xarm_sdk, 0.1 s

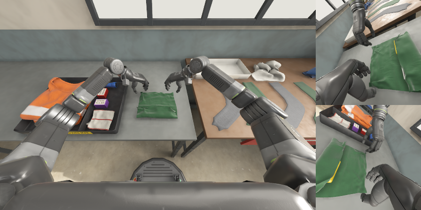R 552 -93 74, -1 -2 -100, 41 91 -2, 45, tips 15 17 124, 21 77 126, 4 77 125, -12 77 122, -28 80 109. L 551 109 70, -1 2 -100, -46 89 2, 45, tips 15 -17 124, 21 -77 125, 4 -77 125, -13 -78 122, -28 -79 110. Base. Head 0 52. Camera 92 0 561, 57 0 -82, 0 -100 0
right.set_servo_cartesian([552.5, -92.7, 74.1, -178.9, 0.0, 155.7])
right.set_gripper_position(397)
right.move_thumb(14.6, 16.8, 124.5)
right.move_index(21.4, 76.7, 125.8)
right.move_middle(4.2, 76.6, 125.2)
right.move_ring(-12.3, 77.0, 121.9)
right.move_little(-27.9, 79.7, 109.2)
left.set_servo_cartesian([551.4, 108.7, 70.1, 178.6, 0.0, -152.6])
left.set_gripper_position(400)
left.move_thumb(15.2, -16.9, 124.4)
left.move_index(21.2, -76.9, 125.5)
left.move_middle(4.1, -77.1, 125.4)
left.move_ring(-12.6, -77.6, 121.9)
left.move_little(-28.0, -79.4, 109.6)
base.move(0.0, 0.0, 0.0)
head.move(0.1, 52.0)

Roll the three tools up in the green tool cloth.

right.set_servo_cartesian([557.6, -92.0, 67.4, -181.0, -0.3, 164.2])
right.set_gripper_position(395)
right.move_thumb(14.8, 16.5, 124.5)
right.move_index(21.3, 76.7, 125.8)
right.move_middle(4.2, 76.6, 125.1)
right.move_ring(-12.3, 77.0, 121.8)
right.move_little(-27.9, 79.9, 109.2)
left.set_servo_cartesian([557.7, 109.3, 65.0, 180.8, 0.0, -160.6])
left.move_thumb(15.3, -17.1, 124.4)
left.move_index(21.2, -76.5, 125.4)
left.move_middle(4.2, -76.7, 125.3)
left.move_ring(-12.5, -77.2, 121.8)
left.move_little(-27.9, -79.0, 109.5)
